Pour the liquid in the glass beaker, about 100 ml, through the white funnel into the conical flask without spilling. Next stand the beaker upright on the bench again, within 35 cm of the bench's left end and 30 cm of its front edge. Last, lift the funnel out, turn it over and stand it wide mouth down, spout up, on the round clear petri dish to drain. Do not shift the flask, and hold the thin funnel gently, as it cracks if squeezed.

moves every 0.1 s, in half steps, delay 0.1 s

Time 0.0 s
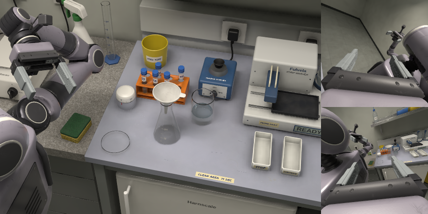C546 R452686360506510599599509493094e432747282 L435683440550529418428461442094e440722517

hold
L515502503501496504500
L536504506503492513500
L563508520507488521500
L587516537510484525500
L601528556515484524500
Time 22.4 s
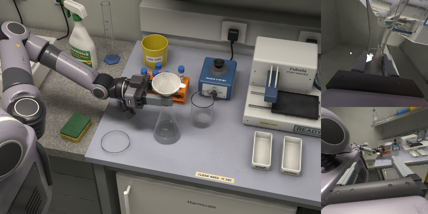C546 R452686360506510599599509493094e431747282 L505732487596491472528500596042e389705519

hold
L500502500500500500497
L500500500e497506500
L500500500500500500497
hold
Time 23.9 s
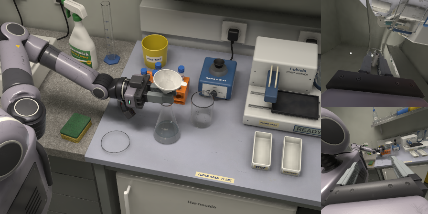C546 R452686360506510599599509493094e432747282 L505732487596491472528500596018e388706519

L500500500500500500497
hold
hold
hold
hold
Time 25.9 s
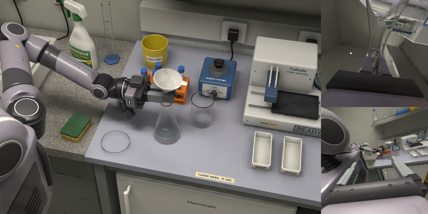C546 R452686360506510599599509493094e432747282 L505732487596491472528500596017e388706519

hold
hold
hold
hold
L499478498502500499500
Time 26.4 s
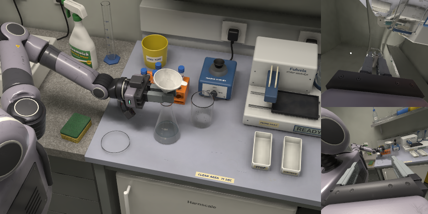C546 R452686360506510599599509493094e432747282 L505732487596491472528500596017e388706519

L497460497510500497500
L491466492532504492500
L483486488555506485500
L477500485570508481500
L475506482575510477500
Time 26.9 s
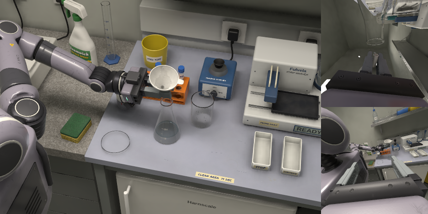C546 R452686360506510599599509493094e432747282 L502726486594492467529471591017e385703518

L472510479575512474500
L471512480575514472500
L468514483574516470500
L466518484573516469500
L466520484570518465500
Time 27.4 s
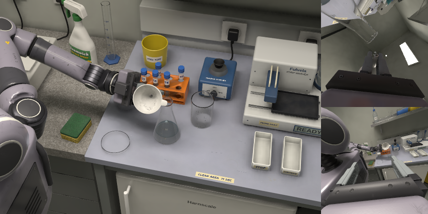C546 R452686360506510599599509493094e432747282 L494729481588496453521415547017e382699516

L466522484567520462500
L464522485566520461500
L462524485565520456500
L462526485564522455500
L463528487561524455500
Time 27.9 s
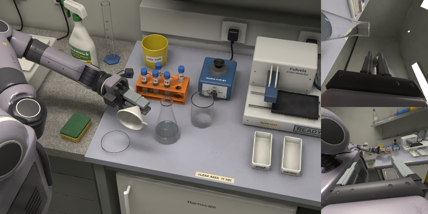C546 R452686360506510599599509493094e432747282 L485735477577499437488402487017e379699514

L461528488560526453500
L460530489559528452500
L460532492556528451500
L460534492554528453500
L461534493553530454500
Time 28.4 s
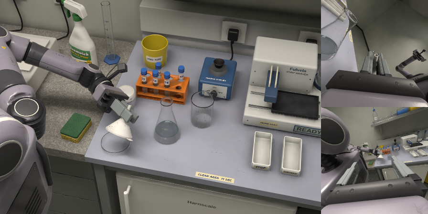C546 R452686360506510599599509493094e432747282 L474743474562506421442435450017e377704514

L464534494551532452500
L465534495548530455500
L466532497544526459500
L473524499534520469500
L483516498523516478500
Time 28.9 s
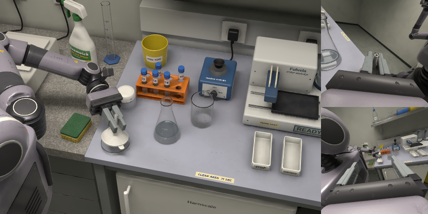C546 R452686360506510599599509493094e432747282 L464752473545521413413491452017e375708513

L493508498511508488500
L498504501505502496500
L500500500
hold
L500500500
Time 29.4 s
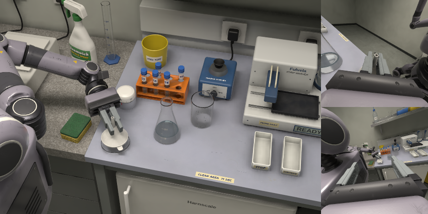C546 R452686360506510599599509493094e432747282 L463753473543524413411499455017e374709513

L500504503
L500508503
L501508502500500497500
L500508500
L498508501
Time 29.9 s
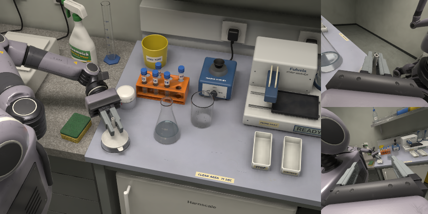C546 R452686360506510599599509493094e432747282 L463754473544523413411500455017e375709513

L498506501
L500506500
L502506499
L500506500
L500506500
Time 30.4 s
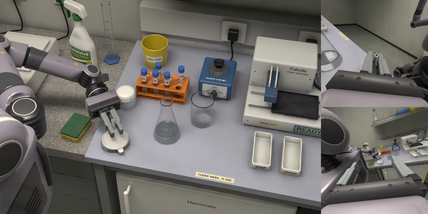C546 R452686360506510599599509493094e432747282 L463756473544523413411500455017e375710514

L500506500
L500506500
L500506500
L500500500
hold
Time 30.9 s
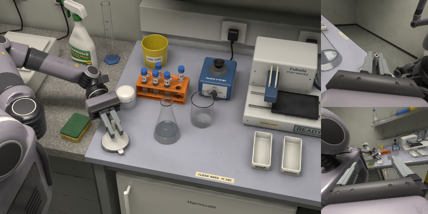C546 R452686360506510599599509493094e432747282 L463757473544523413411500455017e375711514

hold
hold
hold
hold
L500500500500500500529
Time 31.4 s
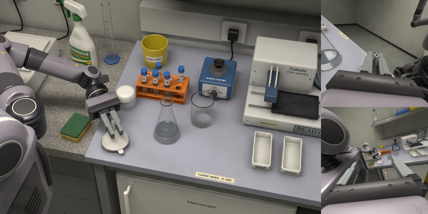C546 R452686360506510599599509493094e432747282 L463757473544523413411500455017e375710514

hold
hold
hold
hold
hold
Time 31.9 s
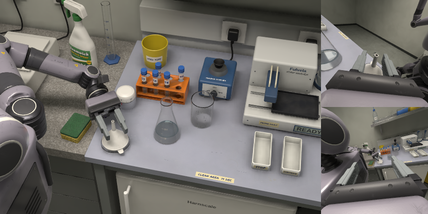C546 R452686360506510599599509493094e432747282 L463757473544523413411500455046e375710514

L501500502500502500513
L498484507
L495462512500500500519
L490434516
L490412516500500500511
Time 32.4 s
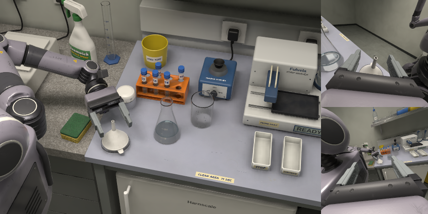C546 R452686360506510599599509493094e432747282 L463752475543524413410500456078e374709513

L495398512500500500500
L498396507500500500506
L497412503
L498434501
L500462500
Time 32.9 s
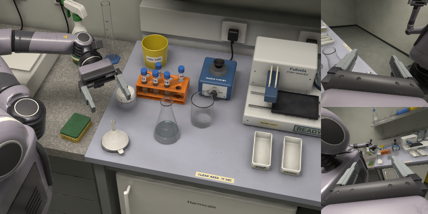C546 R452686360506510599599509493094e432747282 L461728477543525413410500456094e369701508

L501486502
hold
L500500500
hold
hold
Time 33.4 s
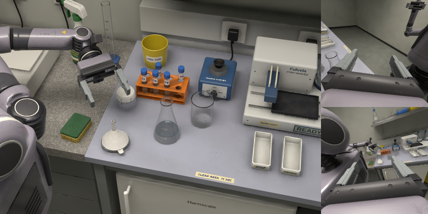C546 R452686360506510599599509493094e432747282 L461724477543524413410500456094e368700508

hold
hold
hold
hold
hold
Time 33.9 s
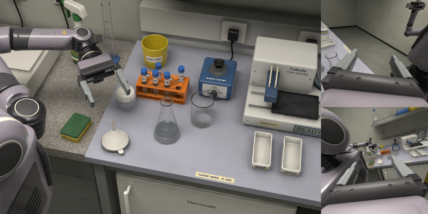C546 R452686360506510599599509493094e432747282 L461724477543524413410500456094e368700508

hold
hold
hold
hold
hold
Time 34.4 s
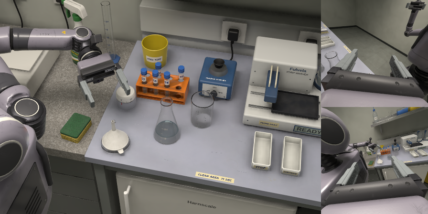C546 R452686360506510599599509493094e432747282 L461724477543524413410500456094e368700508

hold
hold
hold
hold
hold
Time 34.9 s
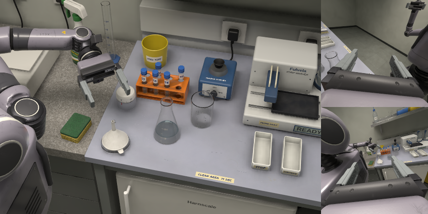C546 R452686360506510599599509493094e432747282 L461724477543524413410500456094e368700508

done
